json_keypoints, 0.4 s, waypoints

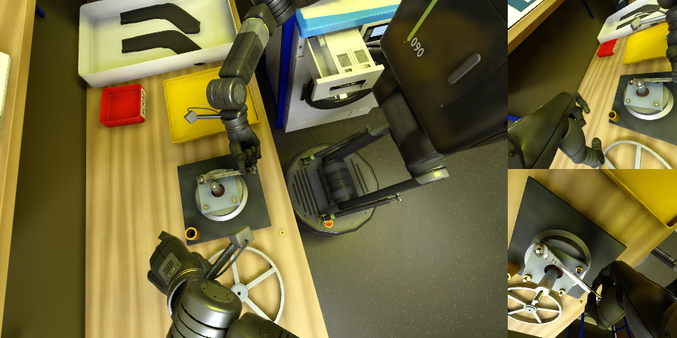R 426 32 99, 3 94 -34, -15 -33 -93, 0, tips 18 39 107, 19 52 107, 7 45 63, -10 43 56, -22 42 51. L 565 201 212, 0 0 -100, -70 71 0, 32, tips 15 -14 108, 16 -79 109, 6 -43 74, -10 -40 66, -22 -39 60. Base. Camera 412 222 710, -2 -31 -95, -97 23 -6
{"right": {"points": [422.5, -81.1, 139.5, 427.4, 35.0, 107.9, 424.5, 28.4, 89.3], "thumb": [18.4, 39.1, 106.6], "index": [19.2, 52.0, 107.2], "middle": [6.5, 45.3, 63.1], "ring": [-9.9, 43.2, 56.1], "little": [-22.2, 42.0, 50.5]}, "left": {"points": [565.0, 201.1, 332.4, 546.9, 219.7, 212.3, 583.3, 182.5, 212.4], "thumb": [15.4, -14.1, 108.3], "index": [16.0, -79.1, 109.3], "middle": [6.5, -43.4, 74.0], "ring": [-9.9, -40.2, 65.9], "little": [-21.5, -39.2, 59.7]}, "base": [0.0, 0.0, 0.000]}

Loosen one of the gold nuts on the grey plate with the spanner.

{"right": {"points": [444.2, -110.8, 140.2, 425.5, 3.8, 108.2, 424.1, -3.4, 89.6], "thumb": [21.4, 63.1, 88.5], "index": [25.2, 29.2, 86.0], "middle": [6.5, 45.3, 63.0], "ring": [-10.0, 43.3, 56.0], "little": [-21.9, 42.0, 50.4]}, "left": {"points": [564.3, 199.4, 333.2, 546.3, 218.4, 213.2, 582.8, 181.2, 213.1], "thumb": [16.1, -14.0, 108.7], "index": [16.1, -79.5, 109.3], "middle": [6.5, -43.6, 73.6], "ring": [-9.9, -40.2, 66.1], "little": [-20.9, -39.1, 59.2]}, "base": [0.0, -0.1, -0.001]}
